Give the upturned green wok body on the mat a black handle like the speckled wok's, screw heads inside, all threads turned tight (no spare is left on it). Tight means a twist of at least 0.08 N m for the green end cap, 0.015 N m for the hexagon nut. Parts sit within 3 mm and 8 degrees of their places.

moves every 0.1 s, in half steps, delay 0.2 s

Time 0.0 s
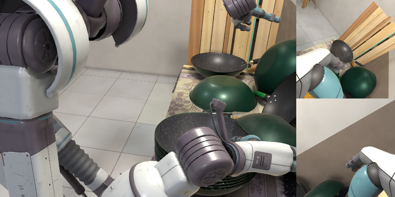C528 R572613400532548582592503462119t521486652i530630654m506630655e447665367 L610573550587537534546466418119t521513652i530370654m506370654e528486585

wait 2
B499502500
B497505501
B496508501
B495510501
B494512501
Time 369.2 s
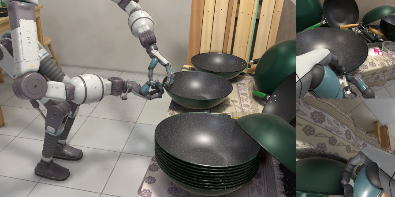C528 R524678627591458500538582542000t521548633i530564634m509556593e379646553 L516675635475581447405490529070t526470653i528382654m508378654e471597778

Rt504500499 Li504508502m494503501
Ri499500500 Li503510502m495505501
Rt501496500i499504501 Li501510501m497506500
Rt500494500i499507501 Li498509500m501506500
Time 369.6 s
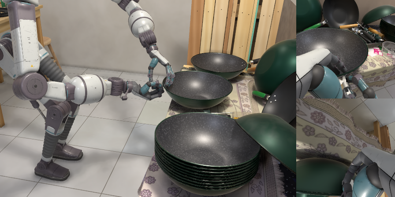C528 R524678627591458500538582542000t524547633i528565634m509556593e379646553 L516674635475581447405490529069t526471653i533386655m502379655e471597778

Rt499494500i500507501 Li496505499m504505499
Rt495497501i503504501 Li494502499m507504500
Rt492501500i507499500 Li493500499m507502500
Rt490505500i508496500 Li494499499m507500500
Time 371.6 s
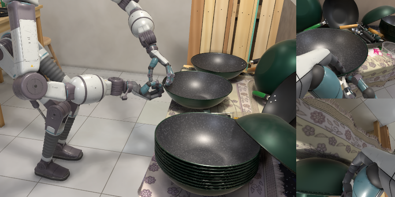C528 R524678627591458500538582542000t524547633i528565634m509556593e379646553 L516675635475581447405490529069t526472653i526384654m510381654e471597778

Rt499494501i500507501 Li503501501
Li504503501m494499501
Rt500498500 Li504505501m493501501
Li504506501m493503500
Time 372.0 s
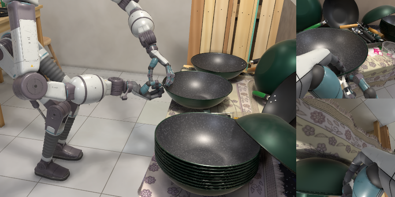C528 R524678627591458500538582542002t523542633i528572635m509556593e379646553 L516675635475581447405490529070t526471653i530384654m506378655e471597778

Li502507501m497505500
R500500500 Li499507501m502507500
Rt501501500i499502500m500499500 Li495507500m508508499
Li493506500m507508499
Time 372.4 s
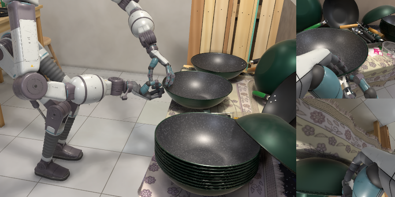C528 R524678627591458500538582542003t523541633i528572635m509556593e379646553 L516675635475581447405490529069t526471653i533386655m501378655e471597778

Li493505499m507507499
Li494503499m505503500
R500500502 Li497501499m502499502
R501502506 Li501500500m497497502
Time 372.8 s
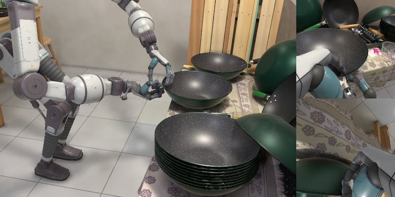C528 R524678628591458500538582542002t524542633i527574635m509555593e379646553 L516674635475581447405490529067t526472653i526387654m510383653e471597778

Li505499501m496496501
R500500502 Li507500502m496498500
Li507502502m495499499
Li506503502m495500499
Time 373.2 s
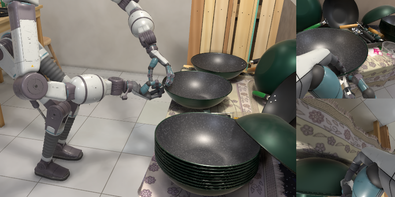C528 R524678628591458500538582542002t524542633i527574635m509555593e379647554 L516675635475581447405490529070t526471653i530384655m507378655e471597778

Rt501501500m500499499 Li502504501m496502499
Rt500504500i500496500 Li497505499m499503499
Rt500505500i500495500 Li493499498m503504500
Li493497498m506504501
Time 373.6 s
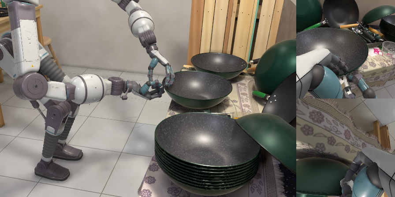C528 R524678628591458500538582542001t524543633i527574635m509554593e379647554 L516675635475581447405490529069t526471653i535385656m502379654e471597778

Rt500499500i500495500 Li493499498m507504502
Ri500495500 Li494502499m507504503
Rt500500499i500499500 Li498503500m505503503
Rt500503499i500500499m500500498 Li503502501m500502502
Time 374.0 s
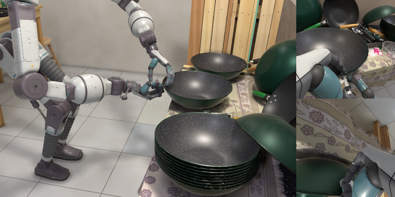C528 R524678628591458500538582542000t524545633i527567635m509554593e379647554 L516675635475581447405490529069t526471653i526384653m509380655e471597778

Rm500500496 Li504501501m497501499
Ri500499499 Lm495500498
R500500500m500500496 Li504502502m492498497
Rm500500497 Li504504502m492499497
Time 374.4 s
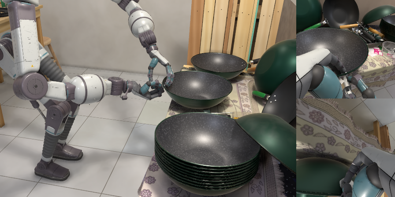C528 R524678628591458500538582542000t524546633i527568635m509554589e379647554 L516675635475581447405490529069t527471653i529384654m508379655e471597778

Rm500500497 Li503505502m493501497
Li500507501m499502499
Li497507500m504501501
Li495506499m506500502
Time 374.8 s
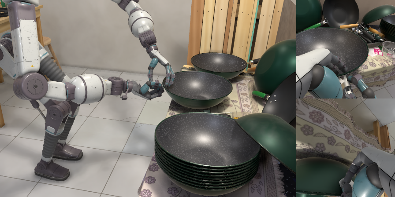C528 R524678628591458500538582542000t524546633i527568635m509554586e379647554 L516675635475581447405490529068t527470653i533385655m500379652e471597778

Li494504499m504500502
Li494505499m502500501
Li497505500m502501502
Li500505501m503502502
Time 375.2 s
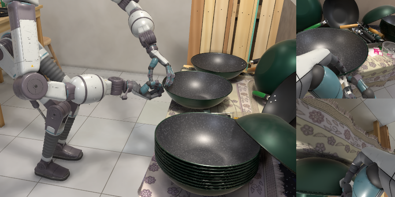C528 R524678628591458500538582542000t524546633i528568635m509554586e379647553 L516675635475581447405490529068t526470653i527385654m505378654e471597778

Li505504502m502503502
Li507504502m501504501
Li507503501m499505499
Rt501504499i501497499 Li507503501m497503498
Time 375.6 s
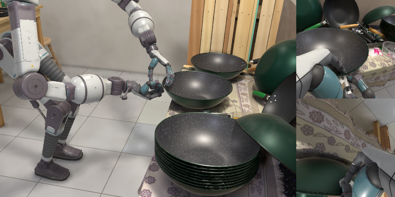C528 R524678628591458500538582542000t524546633i527568635m509554586e379647553 L516675635476581447405490528068t527471653i530386655m508379656e471597778

Rt500499499i501501499m500500502 Li504503500m495501497
Rt499495500i501505500m500500503 Li499503500m495501497
Rt497496500i502504500m500500504 Li493503499m496501499
Rt494498501i505502501m500501504 Li493503499m500500501
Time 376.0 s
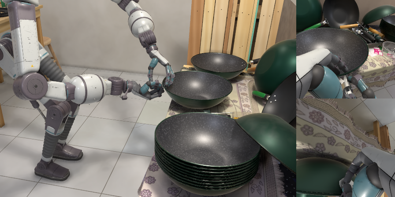C528 R524678628591458500538582542000t524545633i528569634m509554587e379647554 L516675635475581447405490529068t527471653i535385655m503380653e471597778

Rt491503500i507497500 Li493504499m503499502
Rt491505500i507495500m500501503 Li493504499m506499502
Rt494506500i504495500 Li495504501m508500503
Rt498506499i500495499m500500502 Li500504502m507502503
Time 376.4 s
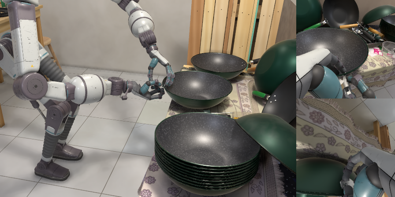C528 R524678628591458500538582542000t516544633i536569635m509555591e379646553 L516675635475581447405490529069t526472653i526386653m505378654e471597778

Rt503506499i497495499 Li506507503m503502501
Rt505506499i496495499m500500501 Li507505502m498501499
Rt505503499m500500501 Li507504501m496501498
Ri498499499 Lt500497499i507503500
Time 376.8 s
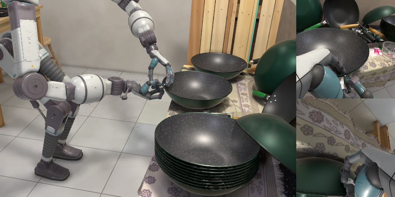C528 R524678628591458500538582542000t516550633i534563634m509555593e379647554 L516675635475581447405490529065t527468653i529387655m510380656e471597778

Rt503501499m500500501 Li504501499m498500499
Rt503500499i498501499 Li499499498m498500499
Rt504499499i497502500 Li493495498m497500500
Rt505499499 Li493494498
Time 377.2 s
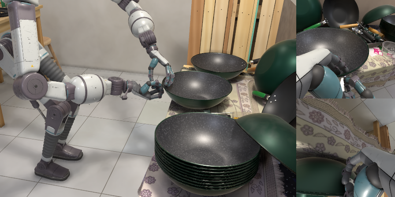C528 R524678628591458500538582542000t519551632i532562634m509555594e379647553 L516675635475581447405489529062t527465652i535388655m506379654e471597778

Rt505500500i497501500 Li493494499m498501501
Rt505500500m500500501 Li497499501m500502501
Ri499500500 Li501502501m502503501
Rt502496501i499505501 Li503504501m503503500
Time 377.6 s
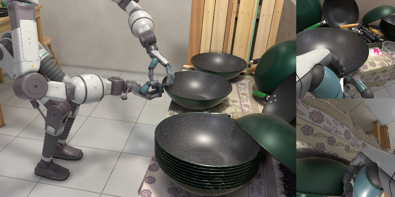C528 R524678628591458500538582542000t523549632i528565634m509555594e379647554 L516675635475581447405489529065t527465652i527381653m504378655e471597778

Rt501493501i499507501 Lm504503500
Rt500493501i500507501 Lm504503499
Rt495496500i503503500 Lm502501499
Rt491501500i507499500 Lm499500499
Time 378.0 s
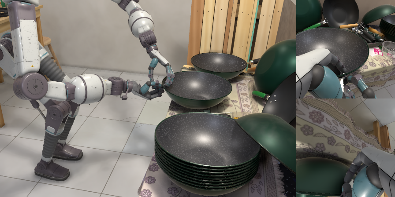C528 R524678628591458500538582542001t524542633i528572635m509555595e379647554 L516675635475581447405489529062t527465652i530385654m509381654e471597778

Rt489505500i509495500 Lm495498499
Rt492506500i506494500 Lm493497500
Rt497506500i502495500 Lm492496501
Rt503505499i498495499 Lm495498502
